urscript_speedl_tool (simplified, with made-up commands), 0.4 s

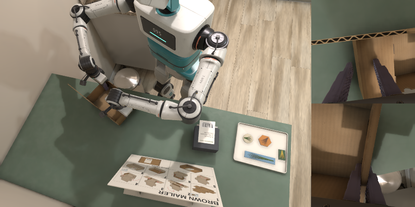R -425 1007 553, 0 100 0, -79 0 62, 9. L -286 937 361, -18 98 13, -78 -22 59, 46. Base. Camera 1023, -10 91 39, 99 11 0

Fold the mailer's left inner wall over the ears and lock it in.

right: speedl(in_tool([0.000, 0.000, 0.000, 0.00, 0.00, 0.00]), a=5)
right: rq_move(242)
left: speedl(in_tool([-0.002, 0.026, 0.033, 0.10, -0.01, 0.01]), a=5)
left: rq_move(143)
set_base([0.000, 0.000, 0.000])
